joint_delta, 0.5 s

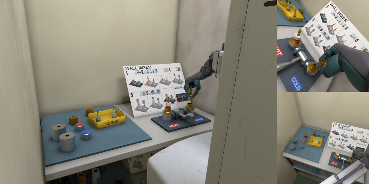R joints 37 88 153 35 -72 -69, 649 -316 133, 0 1 -100, 90 44 1, 15, tips 15 33 122, 24 62 123, 6 64 123, -8 28 65, -17 31 57. Torso joints 699. Base. Camera -147 353 433, 88 -39 -28, -40 -92 2

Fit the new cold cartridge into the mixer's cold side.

R499496499499506499486t501513495i499495499m500491496r500500498l500500501
